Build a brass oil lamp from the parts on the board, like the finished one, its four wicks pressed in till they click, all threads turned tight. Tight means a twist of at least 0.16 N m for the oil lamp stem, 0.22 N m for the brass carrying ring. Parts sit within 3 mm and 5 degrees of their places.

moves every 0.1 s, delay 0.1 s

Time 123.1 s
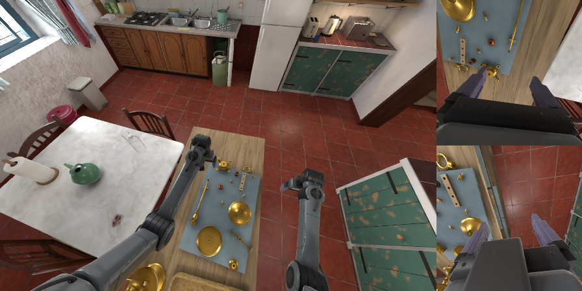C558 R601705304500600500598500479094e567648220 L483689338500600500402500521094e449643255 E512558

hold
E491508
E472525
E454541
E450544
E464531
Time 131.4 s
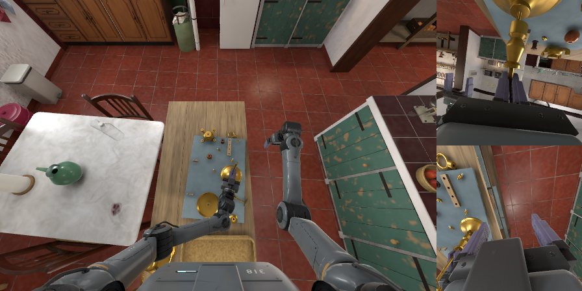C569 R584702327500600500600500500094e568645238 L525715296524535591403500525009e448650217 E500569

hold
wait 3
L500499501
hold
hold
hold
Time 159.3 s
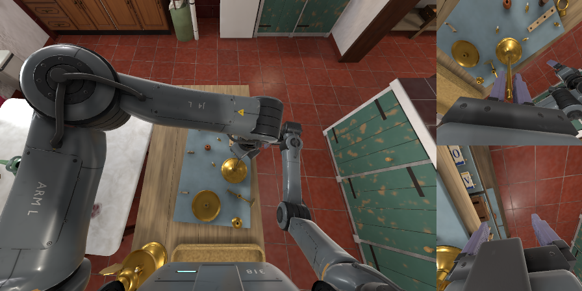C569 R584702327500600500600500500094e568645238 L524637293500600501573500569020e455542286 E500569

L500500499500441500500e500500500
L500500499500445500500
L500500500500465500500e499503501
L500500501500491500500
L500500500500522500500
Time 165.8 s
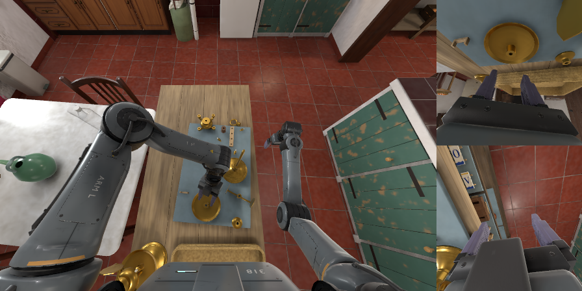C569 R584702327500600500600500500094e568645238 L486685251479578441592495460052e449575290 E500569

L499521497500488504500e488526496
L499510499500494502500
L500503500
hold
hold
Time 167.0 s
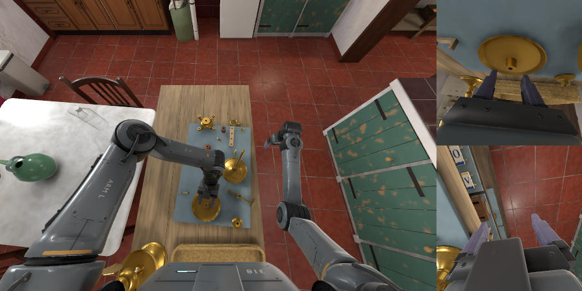C569 R584702327500600500600500500094e568645238 L485698247483577438597500474052e445590287 E500569

L497518492
L498514494e499514495
L499508496
hold
hold
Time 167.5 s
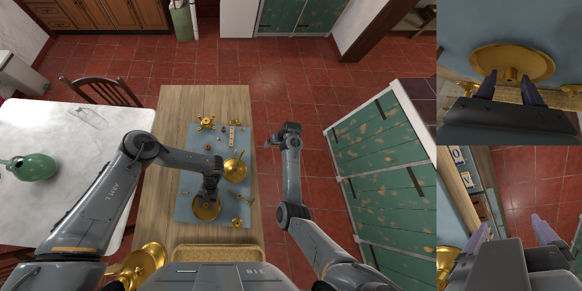C569 R584702327500600500600500500094e568645238 L484706244483577438597500474052e444599284 E500569

L500500500500500500460
L500500500500500500460
L500500500500500500460
hold
L500500500500500500460
L500500500500500500471
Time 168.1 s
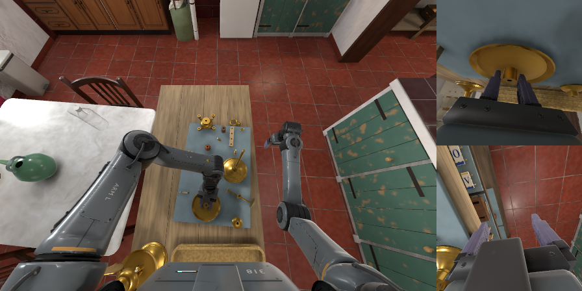C569 R584702327500600500600500500094e568645238 L484706244483577438597500474029e444599284 E500569

hold
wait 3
L500487500
L501472501500499500500
L503462505500497500500
L506456508500494500500
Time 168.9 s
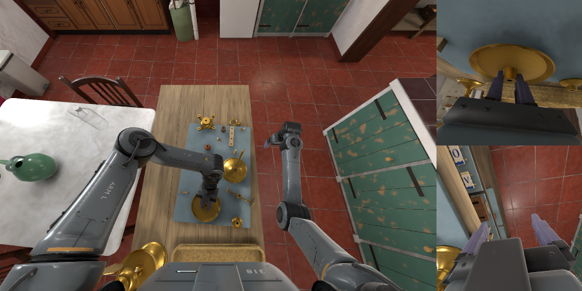C569 R584702327500600500600500500094e568645238 L485700244484577438597500475027e441595286 E500569

L511451511499490500500
L514447514499487500500
L516446517500486500500
L516446517500486500500
L516446517499486500500e481474501
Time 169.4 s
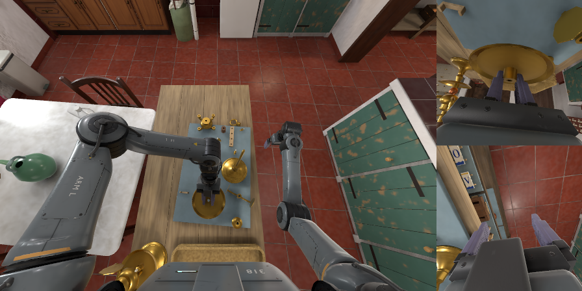C569 R584702327500600500600500500094e568645238 L491673250496577437600500494027e429582289 E500569

L515446517499486500500e482474500
L516446517500486500500e484476500
L516445517500486500500e485477498
L516445518499486500500
L516447519499486500500
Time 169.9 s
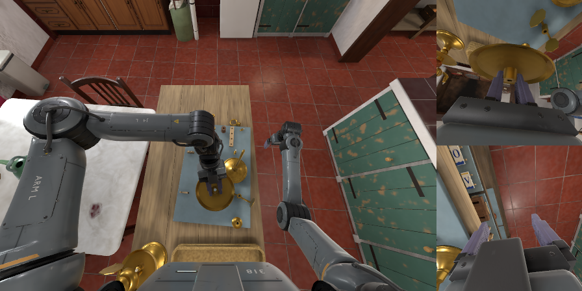C569 R584702327500600500600500500094e568645238 L499644259513577438598500521027e419568288 E500569

L518449521500486500500
L521452525500486500500e499478499
L527461532500488499500e511472500
L532473538500491499500e526474502
L534487541500495500500e537482505
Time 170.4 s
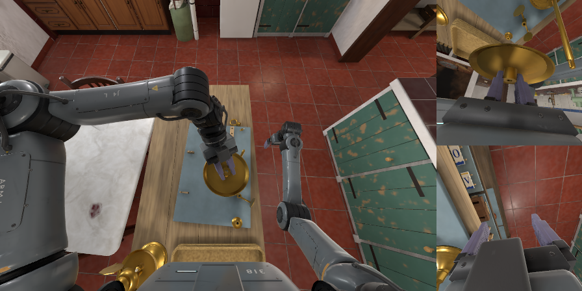C569 R584702327500600500600500500094e568645238 L510618273529577443589500545027e419556288 E500569

L532498539500497500500e541491505
L524503530e534495503
L515505520e524497501
L507503510e512498500
L502501503e503499500
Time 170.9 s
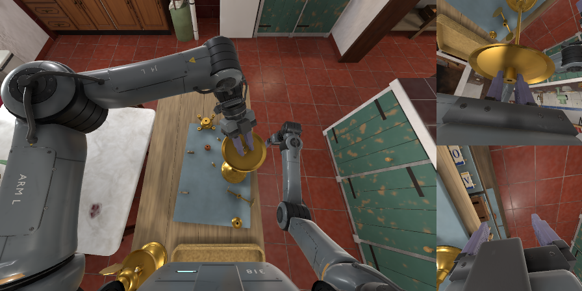C569 R584702327500600500600500500094e568645238 L525615290532577445586500550027e437550289 E500569

Le499499500
hold
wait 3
L500500501
L500502501
L500507500
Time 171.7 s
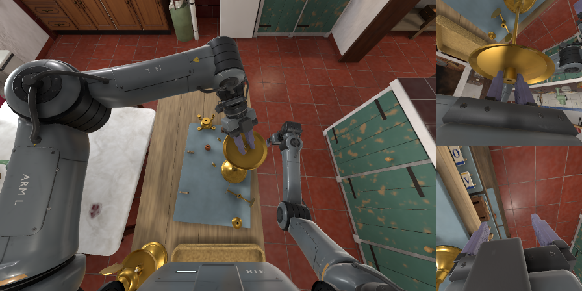C569 R584702327500600500600500500094e568645238 L525616291532577445586500550027e438550289 E500569

L500511500
L500513500
L500516500
L500524500
L500534500
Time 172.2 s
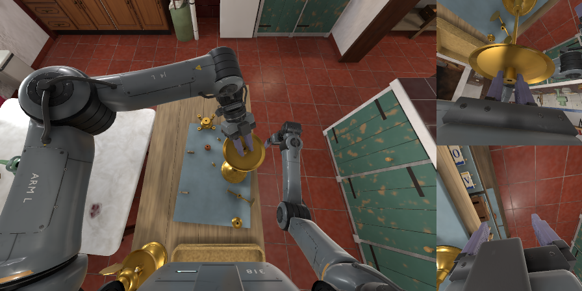C569 R584702327500600500600500500094e568645238 L525623291532577445586500550027e439553290 E500569

L500540500
L500542501
L499544501
L500544501
L500543500
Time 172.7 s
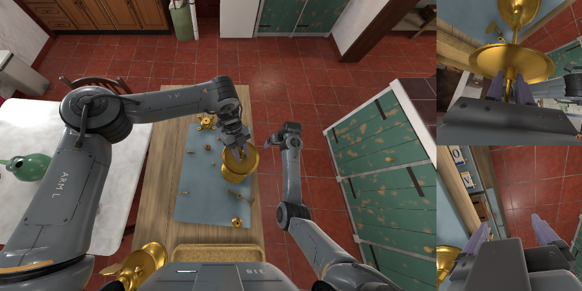C569 R584702327500600500600500500094e568645238 L525645291532577445586500550027e441566291 E500569

L500543500
L500543501
L500541501
L500534501
L500525501
